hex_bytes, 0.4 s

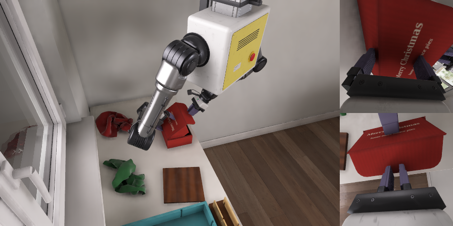R 129 967 1086, -63 75 -18, -28 0 96, 17. L -18 1017 1044, 66 73 19, 70 -68 20, 94. Base. Camera 1117, 0 67 74, 100 0 0

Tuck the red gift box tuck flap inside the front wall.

7528049957FC80F817D247FE8068248AF80A7FB000800800800
